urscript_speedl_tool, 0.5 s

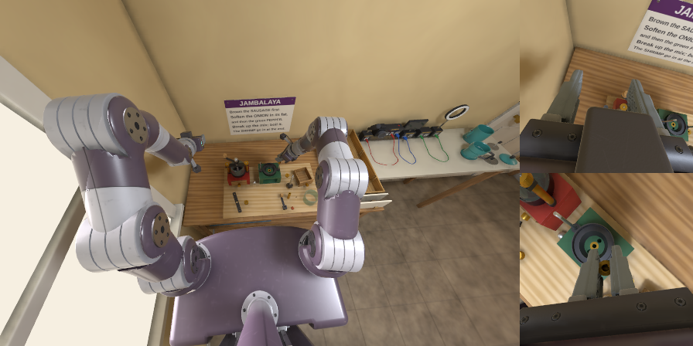R 107 780 577, -44 85 28, 54 0 84, 16. L -273 543 500, -13 57 81, 99 0 15, 60. Base. Camera 1840, 0 85 52, 100 0 0

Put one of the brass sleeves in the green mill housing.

speedl(in_tool([-0.052, 0.001, 0.087, 0.00, 0.00, 0.00]), a=5) # right
rq_move(238) # right
speedl(in_tool([0.000, 0.000, 0.000, 0.00, 0.00, 0.00]), a=5) # left
rq_move(92) # left
set_base([0.000, 0.000, 0.000])
